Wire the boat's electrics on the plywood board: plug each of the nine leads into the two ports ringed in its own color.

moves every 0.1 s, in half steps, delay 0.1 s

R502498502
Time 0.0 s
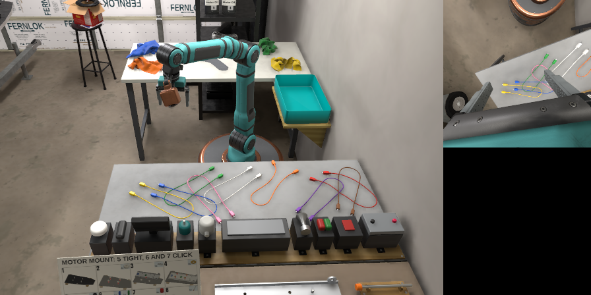C540 R452716583500600500600500491110

E495510
E482535
E465569
E450599
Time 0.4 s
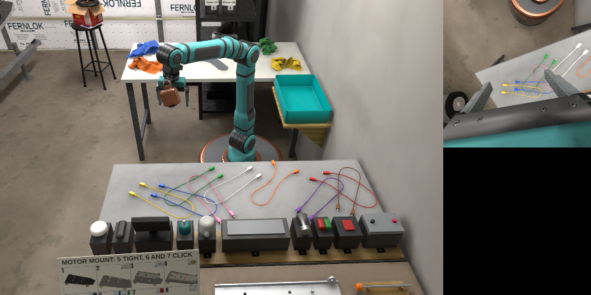C540 R452716583500600500600500491110

E442617
E442616
E452596
E469562
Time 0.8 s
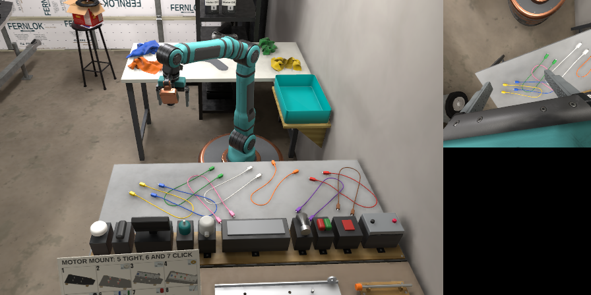C540 R452716583500600500600500491110

hold
hold
hold
hold
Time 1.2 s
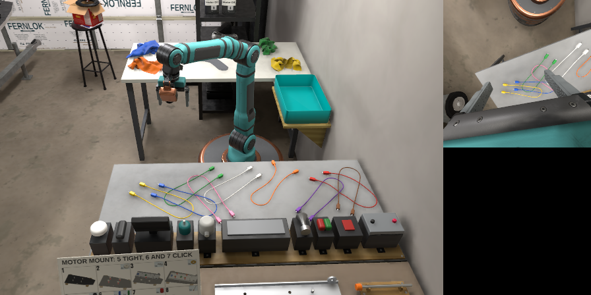C540 R452716583500600500600500491110

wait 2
R506496497498498500460
R509496489496498500460
R521496466494492501460
R531498443490488501460
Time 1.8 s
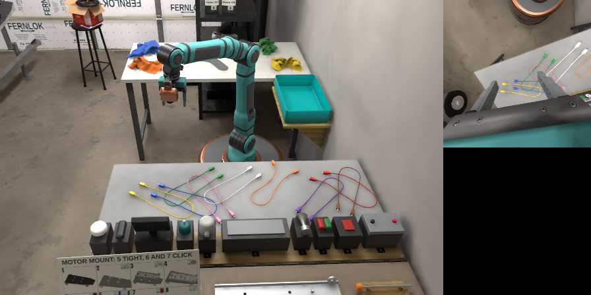C540 R453716581500600499600499492072

R544498416484482501468
R553498401480478501500
R560496391478476500500
R560500387478474498500
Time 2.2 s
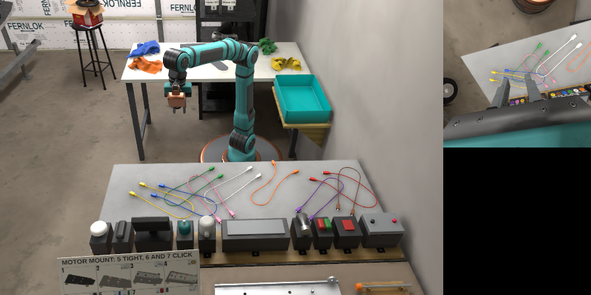C540 R462716562501599488600500506032

R561512385478474497500
R562528386476474496500
R563556388477476495500
R562582387477476494500
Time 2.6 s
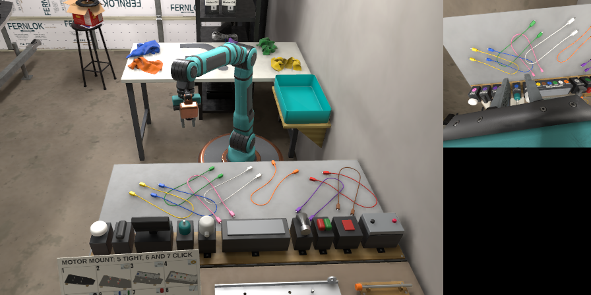C540 R473721541506597475597500522032

R563606387479476493500
R563614389477474494500
R562620389477474493500
R563620389477474492500
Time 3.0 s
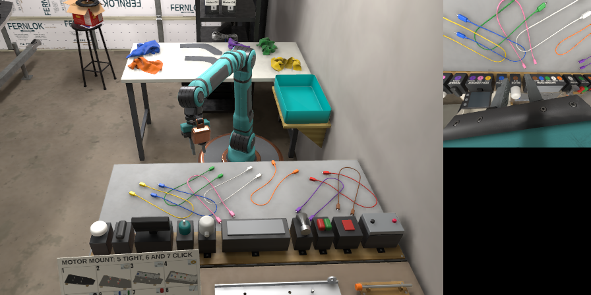C540 R485742519515592464592500538032

R563620389480476490500
R561616391481476489500
R553602404482478491500
R546584422484482491500
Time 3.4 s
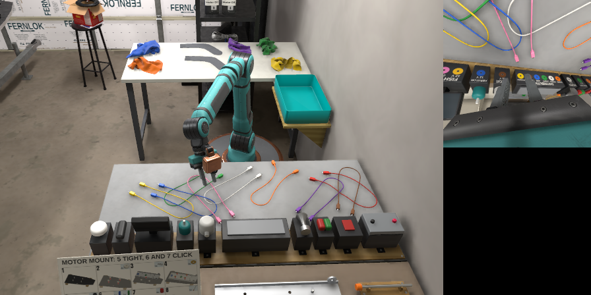C540 R495761501525587457586500551032

R530556450490488494500
R517530473493494496500
R508510491
hold
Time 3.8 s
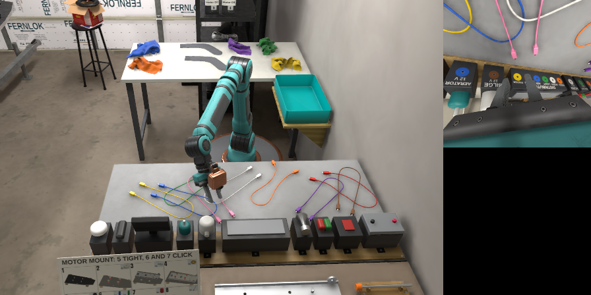C540 R500772492531583454582500557032

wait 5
R501496503
hold
hold
R503496502
R504496501
R506496495
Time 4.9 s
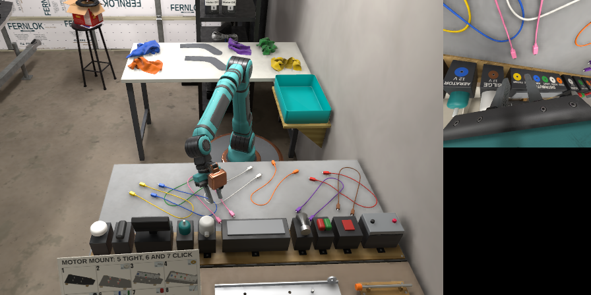C540 R500772492532583454583500556032

R508498488
R511498483
R512500482498502499500
R511510483
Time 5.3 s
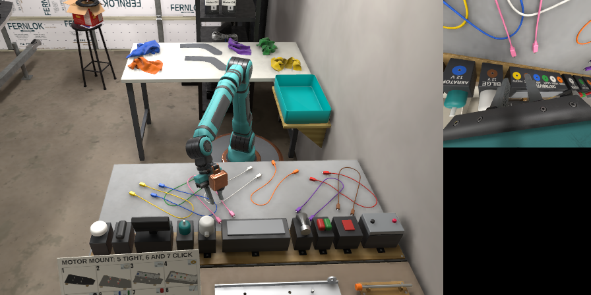C540 R501772489531583454583500556032

R511528488
R507560493
R504588498
R502602501
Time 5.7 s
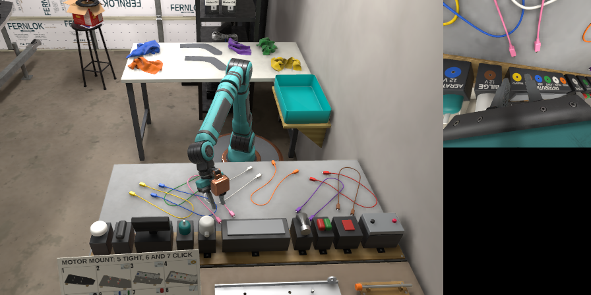C540 R503777487532582453583500556032

R502596501
R502570501
R502540501
R502514504
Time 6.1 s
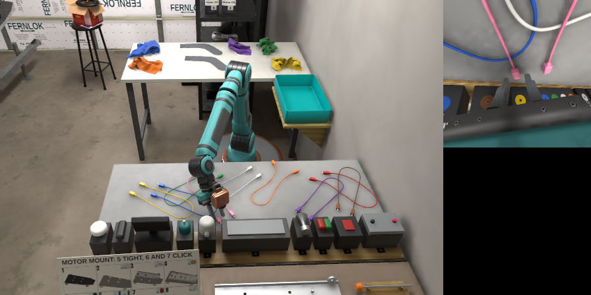C540 R503796487532582453583500556032

hold
hold
hold
R502496501500500500468
hold
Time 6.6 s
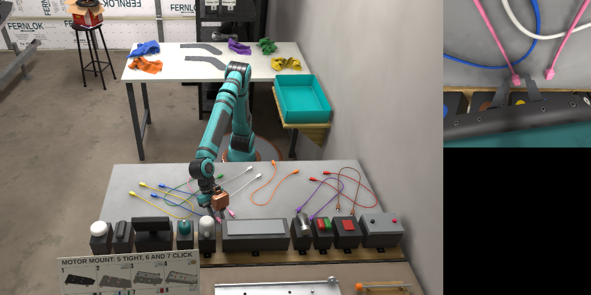C540 R503797487532582453583500556032

hold
hold
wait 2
R501488503
R501472503
